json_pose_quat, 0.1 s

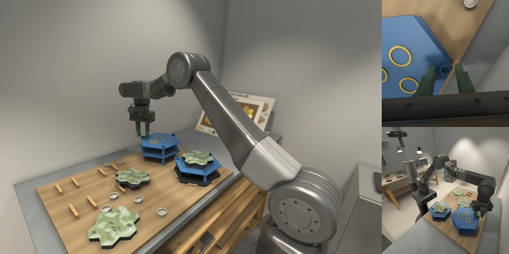R 771 9 122, 0 1 -100, 80 60 0, 33. Base. Camera -3 402 458, 70 -64 -32, -67 -75 5
{"arm": {"position": [0.771, 0.009, 0.122], "rotation": [0.002, -0.447, -0.894, -0.003], "gripper": 0.033}, "base": [0.000, 0.000, 0.000]}

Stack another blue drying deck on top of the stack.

{"arm": {"position": [0.770, 0.008, 0.118]}}
